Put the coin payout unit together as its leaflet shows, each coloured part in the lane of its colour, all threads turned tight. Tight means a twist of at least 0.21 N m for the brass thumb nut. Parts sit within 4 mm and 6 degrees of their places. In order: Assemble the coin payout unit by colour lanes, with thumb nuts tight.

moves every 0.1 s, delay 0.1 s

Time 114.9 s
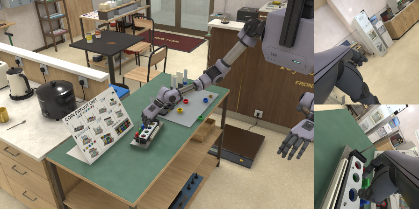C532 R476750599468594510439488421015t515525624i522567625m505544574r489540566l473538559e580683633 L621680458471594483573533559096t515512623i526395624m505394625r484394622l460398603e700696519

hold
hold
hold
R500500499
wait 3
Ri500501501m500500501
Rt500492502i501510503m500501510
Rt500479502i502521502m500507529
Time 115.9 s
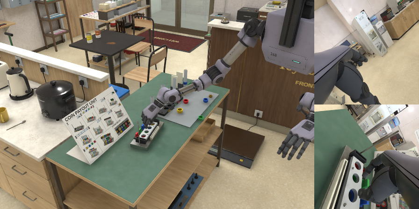C532 R476750599468594510439488421015t515525624i522568626m505543574r489540566l473538559e580683632 L621680458471594482573533559096t515512623i526395624m505394625r484394622l460398603e700696519

Rt500472500i503531498m500534545
Rt500472497i502524497m500554538
Ri501514497m500550519
Rt500491498i501507498m500530503
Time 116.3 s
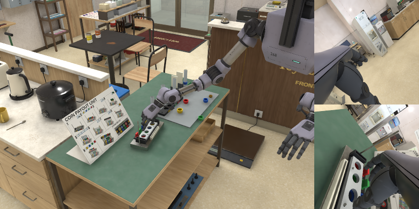C532 R476750599468594510439488421063t515502626i525595627m505563616r489540566l473538559e580683632 L621680458471594482573533559096t515512623i526395624m505394625r484394622l460398603e700696519

Rm500513499
hold
R500499500t501501500i499495501m500498500
R500490500t500504501i499491501m500493500
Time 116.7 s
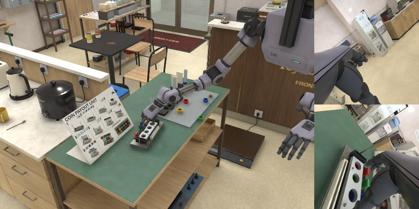C532 R476750599468594510439488421096t515488623i526606624m505606625r489540566l473538559e580683632 L621680458471594482573533559096t515512623i526395624m505394625r484394622l460398603e700696519

R500479499500501500500t500507501i499489501m500490500
R501467498500502500500t500509501i499489500m500489500
R502460497499504499500t500510500i499490500m500489500
R504454494498507497500t500510500i499490500m500489500
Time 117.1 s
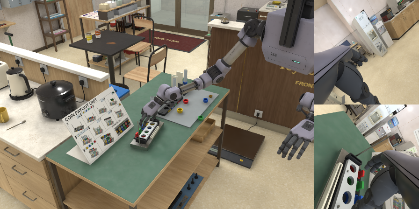C532 R477742599469594510438488422083t515496624i525593625m505595625r489540566l473538559e582684636 L621680458471594483573533559096t515512623i526395624m505394625r484394622l460398603e700696519

R505453491498510496500t500511500i499490500m500490500
R507456489497512495500t500511500i499489500m500490500
R508460488497514495500t500511500i499489500m500489500
R509464487497515494500t500511500i499489500m500489500
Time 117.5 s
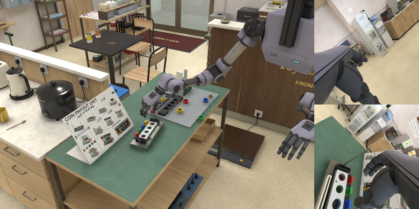C532 R479724595474596511428488431056t515509624i523579625m505582625r489540566l473538559e583684638 L621680458471594482573533559096t515512623i526395624m505394625r484394622l460398603e700696519

R509467486497515494500t500510500i499490500m500489500
R507474488497513495500t500510500i500495500m500495500
R506479491498511496500t500509500i500497500m500495500
R504488494499506498500t500501500i500498500m500498500
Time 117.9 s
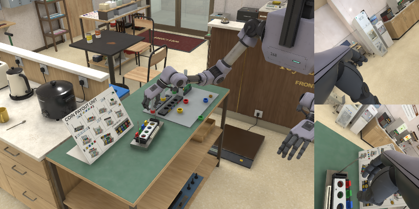C532 R483710590484598510415491448031t515522624i522567625m505569625r489540566l473538559e582684633 L621680458471594482573533559096t515512623i526395624m505394625r484394622l460398603e700696519

Rt500506498i500494499m500494499r500500498l500500499
R500499500t500502500i500499500m500499500r500500501l500500501
Rt500504500i500499500m500499500r500500501l500500501
Rt500498501i500502501m500501501r500500501
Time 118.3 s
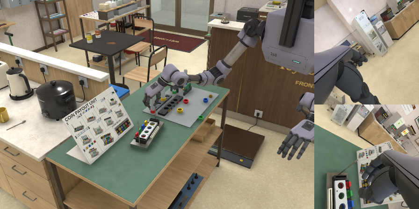C532 R484707589486598510412492453020t515528624i522563625m505564625r489540565l473538559e581684631 L621680458471594482573533559096t515512623i526395624m505394625r484394622l460398603e700696519

Rt500500501i500502500 B498498494
B493495483
Rt500501500 B487490470
B481486457
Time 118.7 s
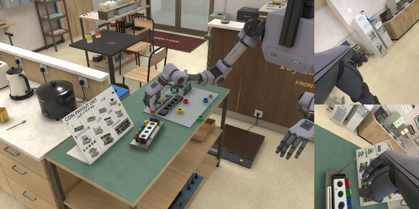C532 R484707591486598510412492454023t515528625i522565625m505565626r489540566l473538560e582684633 L619680458471594483574534559096t515512623i526395624m505394625r484394622l460398603e699696519

B476483446
B471480435
B468478428
B466477422
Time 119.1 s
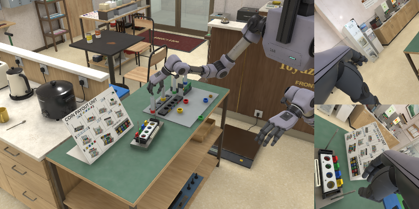C532 R491707631488598512406492468022t515529625i522566625m505565626r489540566l473538560e594684656 L604680479469594487582533547096t515512623i526395624m505394625r484394622l460398603e692696526

B465477421
B465476421
B466476422
B468478426
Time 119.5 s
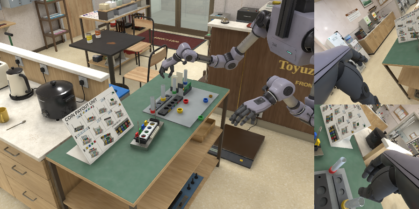C532 R508707680490598514401492487022t515529625i522566625m505565626r489540566l473538560e617684688 L589680508467594494589533530096t515512623i526395624m505394625r484394622l460398603e684696539

B470480433
B474482442
B480485453
R499500499 B486489465
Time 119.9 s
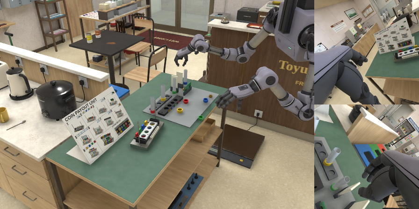C532 R539707730494598516401492509022t515529625i522566625m505565626r489540566l473538560e643684711 L580680545467594501594533509096t515512623i526395624m505394625r484394622l460398603e679696552

B491494478
hold
hold
hold
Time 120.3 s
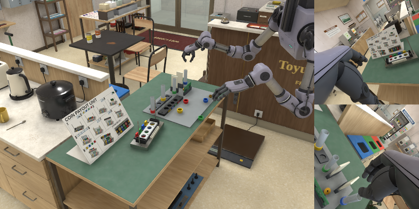C532 R551707744495598517402492516022t515529625i522566625m505565626r489540566l473538560e654684717 L579680556467594504594533502096t515512623i526395624m505394625r484394622l460398603e678696556

hold
hold
hold
R500501499
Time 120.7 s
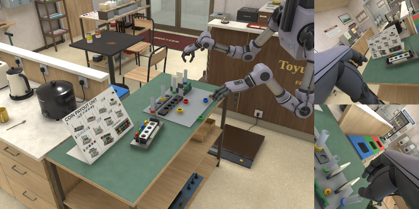C532 R551707743495598517402492516022t515529625i522566625m505565626r489540566l473538560e653684717 L578680556466594504594533502096t515512623i526395624m505394625r484394622l460398603e678696556

R500505496498504500500
R500511492496508500500
R499518487495512499500
R499521485494515499500
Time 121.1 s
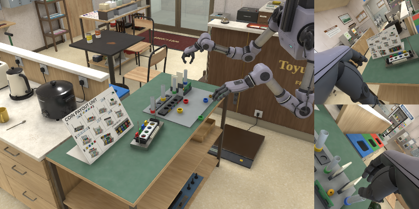C532 R551710741496599514403493524022t515529625i522566625m505565626r489540566l473538560e653685715 L578680556466594504594533502096t515512623i526395624m505394625r484394622l460398603e678696556

R500524483493517499500
R500528483493517499500
R500536484494515499500
R500543487495512500500
